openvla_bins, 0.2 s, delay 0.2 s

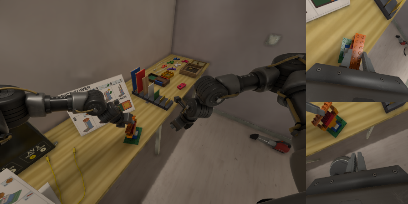R 106 120 611, -29 47 83, 72 -46 51, 6. L -138 122 708, 28 37 89, 96 -8 -27, 30. Base. Camera 702, 0 -74 -67

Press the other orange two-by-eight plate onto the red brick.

128 128 128 128 128 128 19 128 128 128 128 128 128 0 128 128 128
